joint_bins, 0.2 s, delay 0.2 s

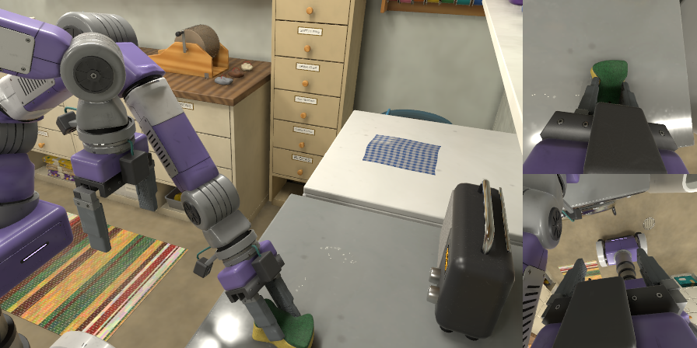R joints -41 38 -6 87 -14 68 42, 424 66 199, 0 0 -100, 0 -100 0, 94. L joints -9 52 -13 91 -29 0 17, 649 125 27, 62 -15 -77, -19 -98 4, 39. Torso joints 205. Camera 793 -295 553, -34 80 -50, 92 40 0

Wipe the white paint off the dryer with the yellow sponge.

128 128 128 128 128 128 128 255 128 128 128 128 128 128 128 102 128
